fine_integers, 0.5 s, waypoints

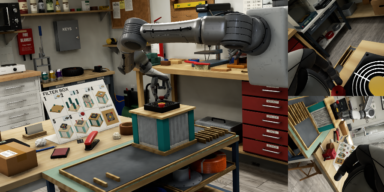R 624 -522 342, 57 1 -82, 5 100 5, 25, tips 14 22 134, 16 80 135, 7 47 80, -11 43 71. L 633 76 232, 0 1 -100, 45 89 1, 29, tips 15 -28 134, 25 -73 135, 7 -73 135, -11 -44 71. Base. Camera -639 1319 617, 73 -65 -21, -67 -74 -7
62438,-52178,34163,787,25354,404,2500,1387,2215,13448,1624,7974,13500,665,4697,7978,-1068,4316,7092,63305,7613,23219,-7217,-30511,-215,2881,1485,-2781,13376,2536,-7292,13521,690,-7272,13512,-1073,-4367,7144,0,0,0

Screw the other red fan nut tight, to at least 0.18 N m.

62439,-52178,34125,713,25426,250,2514,1400,2155,13355,1618,7932,13497,659,4710,8002,-1085,4354,7020,63287,7573,23328,-4138,-31185,22,2057,1529,-3051,13482,2548,-6436,13528,692,-7049,13508,-1075,-4366,7153,-6,32,2
